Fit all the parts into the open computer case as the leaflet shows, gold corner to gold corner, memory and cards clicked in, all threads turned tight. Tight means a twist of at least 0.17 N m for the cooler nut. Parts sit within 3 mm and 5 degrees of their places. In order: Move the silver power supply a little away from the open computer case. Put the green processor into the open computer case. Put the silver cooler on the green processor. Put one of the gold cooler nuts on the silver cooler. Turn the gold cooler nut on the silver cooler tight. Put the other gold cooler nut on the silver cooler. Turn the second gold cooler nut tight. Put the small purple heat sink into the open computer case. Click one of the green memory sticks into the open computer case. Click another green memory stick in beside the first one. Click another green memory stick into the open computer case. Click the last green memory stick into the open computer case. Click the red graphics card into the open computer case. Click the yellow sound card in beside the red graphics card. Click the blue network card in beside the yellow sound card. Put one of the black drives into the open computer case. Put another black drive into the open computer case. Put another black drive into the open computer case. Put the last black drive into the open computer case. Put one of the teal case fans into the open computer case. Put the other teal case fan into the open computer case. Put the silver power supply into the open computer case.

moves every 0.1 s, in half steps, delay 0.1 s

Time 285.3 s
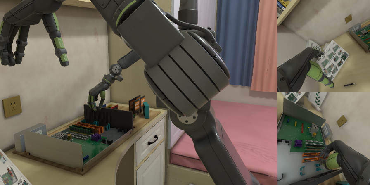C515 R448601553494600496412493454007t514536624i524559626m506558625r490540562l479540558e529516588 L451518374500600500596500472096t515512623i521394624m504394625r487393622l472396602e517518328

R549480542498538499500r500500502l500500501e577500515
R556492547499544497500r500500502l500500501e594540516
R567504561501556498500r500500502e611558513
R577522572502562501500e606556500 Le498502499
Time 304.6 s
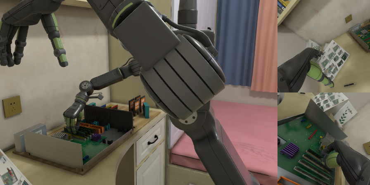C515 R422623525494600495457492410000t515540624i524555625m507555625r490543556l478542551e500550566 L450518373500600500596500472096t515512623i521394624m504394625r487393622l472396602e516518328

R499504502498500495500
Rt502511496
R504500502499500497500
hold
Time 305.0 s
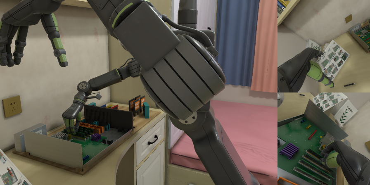C515 R422623525497600493457492410000t515540624i524555625m507555625r490543556l478542551e499550564 L450518373500600500596500472096t515512623i521394624m504394625r487393622l472396602e516518328

hold
Rt503516494i498492497m499491496l501500501
R503502503t505534482i496483492m498483490r500500502l501499502
R506506507t509549465i494474486m497474483
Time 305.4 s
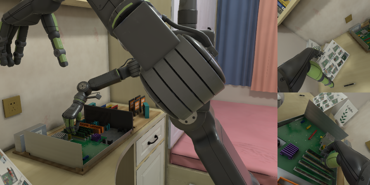C515 R422623525498600493457493410000t515540624i523555625m507555625r490543556l478542551e499550564 L450518373500600500596500472096t515512623i521394624m504394625r487393622l472396602e516518328

R507512510t510551459i495471483m497472480r499500500l500500501
R508520512503500499500l500501499
R509530513503500497500t510550460i494471483r500501498
R509536513504500495500
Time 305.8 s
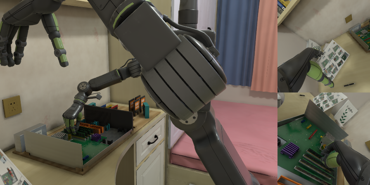C515 R422624526497600493457492410000t516543623i523555625m506555625r489542557l478542552e499551564 L451518373500600500596500472096t515512623i521394624m504394625r487393622l472396602e516518328

R509542513t509550459m497472481
R508542510
R508542506
R508540506
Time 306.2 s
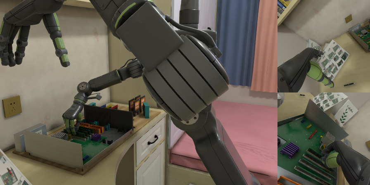C515 R422624525497600493457492410000t516543623i523555625m507555625r490543556l478542551e498552563 L451518373500600500596500472096t515512623i521394624m504394625r487393622l472396602e516518328

hold
hold
R505526504
R504512502501500498500
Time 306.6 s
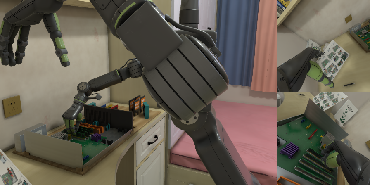C515 R422624525498600493457493410000t516543623i523555625m507555625r490543556l478542551e498552563 L451518373500600500596500472096t515512623i521394624m504394625r487393622l472396602e516518328

R503500499500500500500
R501490498499500502500
R501490498
R502490496
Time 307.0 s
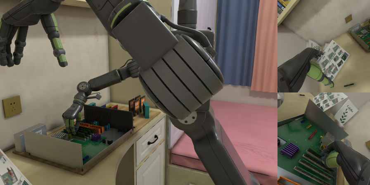C515 R422624525498600493457493410000t516542623i523555625m507555625r490543556l478542551e499551564 L450518374501600500596500472096t515512623i521394624m504394625r487393622l472396602e516518328

hold
R501490498
Rt506542473i495478489m498478487
Rt502516493i498492497m499492496
Rt500499500i500501500m500501500
Rt500497500i500503500m501503500
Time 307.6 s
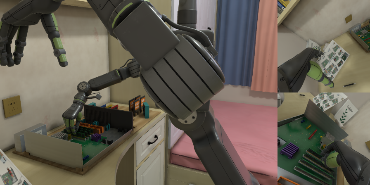C515 R422624525497600493457493410000t516542624i524555625m506555625r490543556l478542551e499551564 L450518374500600500596500472096t515512623i521394624m504394625r487393622l472396602e516518328

Rt500497499i500504500m500504500
Rm500503500
R503494503i500499500m500500499
R504470506500502500500m500499500e502478514
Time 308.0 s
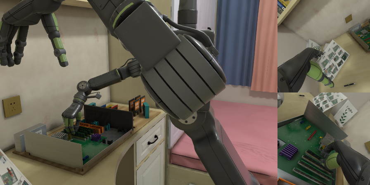C515 R422622525497600493457492410007t516537623i523559625m507559625r490543556l478542551e499550564 L450518373500600500596500472096t515512623i521394624m504394625r487393622l472396602e516518328

R510444516500508500500m500499500e516460533
R531440553500532500500t500498500r500500503l500500502e555452567
R554448590500556500500t500498501i500501500r500498506l501498505e594448589
R565452609497568501500r500499504l500499503e611442585
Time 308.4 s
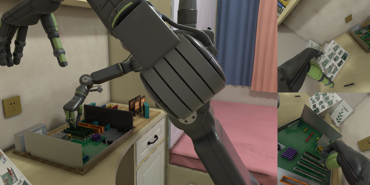C515 R424613530496600494447493415005t516537623i524557625m507558625r490543557l478542551e505543573 L450518373500600500596500472096t515512623i521394624m504394625r487393622l472396602e516518328

R566450611497570501500r500498505l501498505
R565454608497570501500r500498503l500499504
R563460608497570501500r500498503
R564474610497572501500r500500502
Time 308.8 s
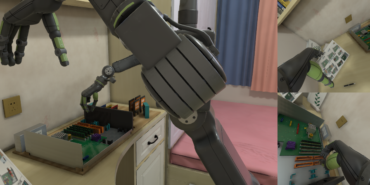C515 R438603554492600496412491453008t515535624i524558625m507558625r490541563l479539557e530530588 L451517374500600500596500472096t515512623i521394624m504394625r487393622l472396602e516518328

R566490611499574502500r500500502l500500501
R564512610500574500500
R558530605500570500500
R549536590499558502500
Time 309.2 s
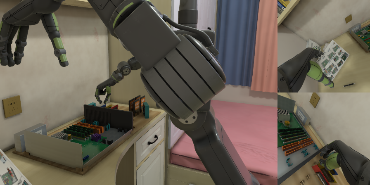C515 R452601579490600500401490507008t515535624i524558625m507558625r490540566l478539559e550527592 L451518374500600500596500472096t515512623i521394624m504394625r487393622l472396602e516518328

R538532570501546503500
R525524546502532501500
R514518526501518498500
R506508511
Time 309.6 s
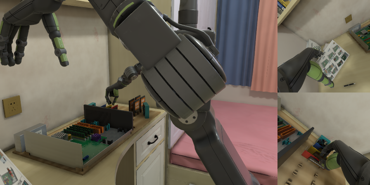C515 R461608595490599504409489541008t515535624i524558625m507558625r490540566l478539559e556529592 L451518374500600500596500472096t515512623i521394624m504394625r487393622l472396602e516518328

R503502503500502500500
hold
hold
hold
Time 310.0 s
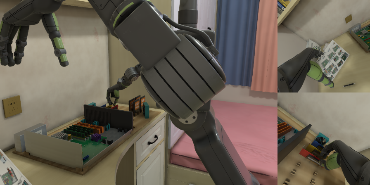C515 R462609596490599504411490544008t515535624i524558625m507558625r490540566l478539559e556529592 L451518374500600500596500472096t515512623i521394624m504394625r487393622l472396602e516518328

hold
R499514497t500497500i500504500m500504500
R499528497
R501532498e485506500
R502528501e485504500
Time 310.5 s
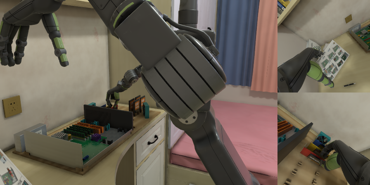C515 R462613596490599504411490544013t515533624i524561625m507561625r490540566l478539559e555531592 L451518374500600500596500472096t515512623i521394624m504394625r487393622l472396602e516518328

R500520500
R503514499
hold
hold
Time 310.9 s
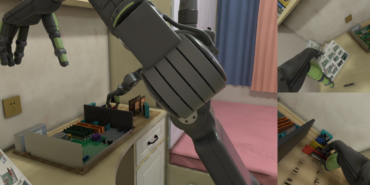C515 R462618596490599504411490544014t515532624i524562625m507562625r490540566l478539559e553532592 L451518374500600500596500472096t515512623i521394624m504394625r487393622l472396602e516518328

hold
R500498500
hold
Rt500504500i500496500m500495500
hold
Ri500496500m500495500
Rt500503500i500496500m500495500
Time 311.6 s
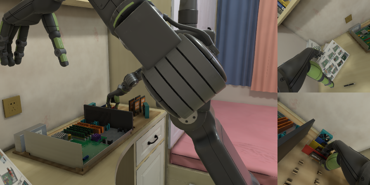C515 R462618596490599504411490544009t515535624i524559625m507558625r490540566l478539559e553532592 L451518374500600500596500472096t515512623i521394624m504394625r487393622l472396602e516518328

Rt499503500i500496500m499500500
Rt499501500i499500500
Rt500505498i499498499m499496498
Rt501511496i499495498m500492497r500500497l501500498
Rt502515494i499491497m500490496
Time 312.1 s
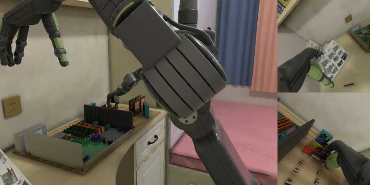C515 R462618596490599504411490544005t515537624i523557625m506557626r490540566l478539559e552532592 L451518374500600500596500472096t515512623i521394624m504394625r487393622l472396602e516518328

Rr500500497l501501497
Rr500500497
R503496499r500500497l501500498
R503486499r500500497l500500498
R502472501m499491496r500500497l500500498
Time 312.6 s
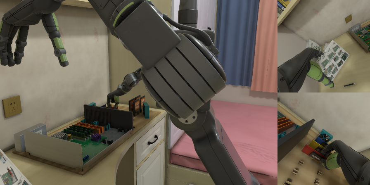C515 R462617596490599504411490544003t515538623i524556625m507556625r490540561l479540556e553532592 L450518374500600500596500472096t515512623i521394624m504394625r487393622l472396602e516518328

R500458500
R501450498t502515495r500501498l500501498
R501434494
R499408488
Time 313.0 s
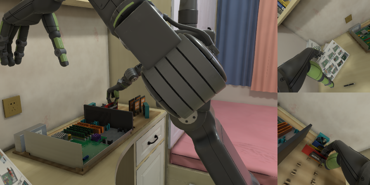C515 R462608596490599504411490544003t516538624i524556625m506555625r490540558l479541553e556529592 L451518374500600500596500472096t515512623i521394624m504394625r487393622l472396602e516518328

R492394470r499501499l500501498
R485396447499500497500
R476416421
R468448396r500501499
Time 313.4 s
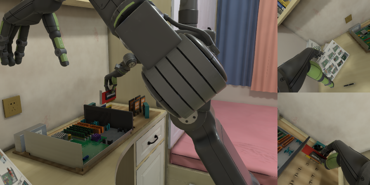C515 R459585585491600504411490544003t516538624i524556625m506555625r490541557l478542551e557525592 L451517374500600500596500472096t515512623i521394624m504394625r487393622l472396602e516518328

R465474383e423496500
R462490380498500499500
R462500380
R464512381499500497500
